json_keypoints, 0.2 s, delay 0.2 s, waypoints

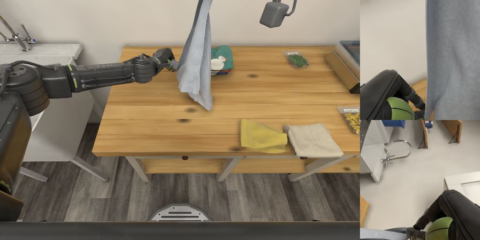R 548 -61 1286, 74 11 -67, 17 93 34, 0, tips 15 38 126, 17 51 125, 6 45 63, -10 43 56, -22 42 51. L 686 22 956, 36 -39 -85, -91 7 -42, 0, tips 15 -39 125, 16 -53 126, 7 -45 63, -10 -43 56, -22 -42 51. Base. Head 0 56. Camera 108 0 1426, 55 0 -83, 0 -100 0
{"right": {"points": [459.5, -74.8, 1366.1, 546.1, -70.7, 1282.6, 549.5, -52.2, 1289.4], "thumb": [14.9, 38.0, 125.7], "index": [16.7, 50.7, 125.4], "middle": [6.4, 45.3, 62.6], "ring": [-9.9, 42.9, 55.7], "little": [-21.8, 41.6, 50.5]}, "left": {"points": [642.9, 68.6, 1058.2, 677.0, 22.5, 952.3, 695.1, 21.1, 960.6], "thumb": [14.6, -39.4, 125.2], "index": [16.3, -53.2, 126.1], "middle": [6.7, -44.9, 62.7], "ring": [-10.2, -43.3, 56.0], "little": [-22.0, -42.1, 51.0]}, "base": [0.0, 0.0, 0.000], "head": [-0.001, 0.977]}

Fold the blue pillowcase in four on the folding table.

{"right": {"points": [458.6, -75.5, 1367.8, 545.3, -70.9, 1284.4, 548.6, -52.4, 1291.3], "thumb": [16.8, 60.2, 117.7], "index": [20.5, 32.0, 117.8], "middle": [6.4, 45.1, 62.8], "ring": [-10.0, 43.1, 55.6], "little": [-21.4, 41.6, 50.5]}, "left": {"points": [642.1, 69.0, 1056.9, 677.5, 23.5, 951.2, 695.6, 22.2, 959.7], "thumb": [16.6, -56.9, 118.7], "index": [19.8, -36.0, 119.3], "middle": [6.7, -44.0, 63.3], "ring": [-10.7, -43.1, 55.6], "little": [-21.3, -41.1, 51.6]}, "base": [0.3, 0.4, 0.000], "head": [0.013, 0.977]}
